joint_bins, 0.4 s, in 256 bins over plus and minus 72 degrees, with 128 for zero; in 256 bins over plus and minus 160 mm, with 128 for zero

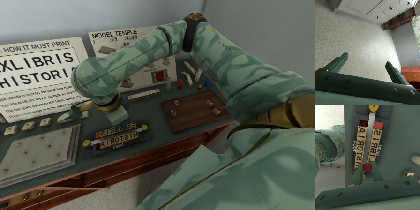R joints 113 24 -98 118 126 -100 32, 418 -60 879, -1 -2 -100, 100 2 -1, 24. L joints 2 8 33 23 -4 -80 48, -98 413 401, -86 11 -49, -28 70 65, 110. Torso joints 206. Base. Head -38 51. Camera 186 -46 1233, 49 -39 -78, -62 -79 0

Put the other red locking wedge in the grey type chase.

129 98 125 100 130 134 157 0 128 128 128 129 128 127 128 255 128 128 128 128 128 128
